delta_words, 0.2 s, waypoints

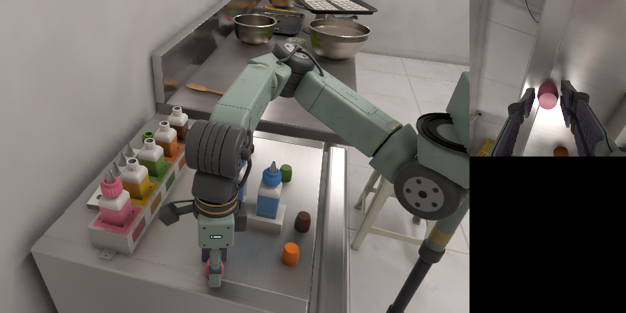R -12 513 386, 0 100 0, -6 0 100, 40. Base. Camera 538, 3 58 81, 100 -5 0

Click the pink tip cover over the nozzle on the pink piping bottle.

R right 0 tipaway 0 close 37 B500500500
